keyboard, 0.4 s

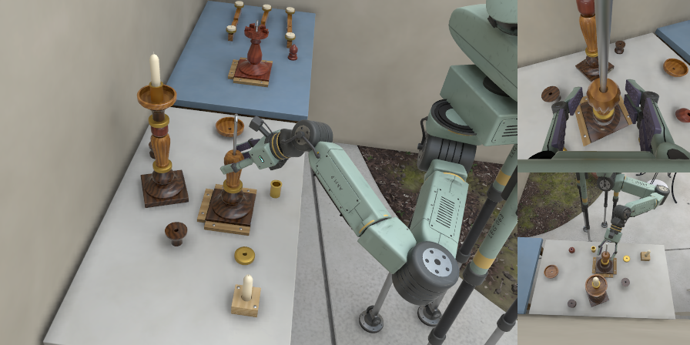R -2 796 936, -67 64 37, 49 0 87, 69. Camera 978, 5 66 75, 100 -7 0

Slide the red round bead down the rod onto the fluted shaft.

> d38 r2 s7 k1 e3 l2
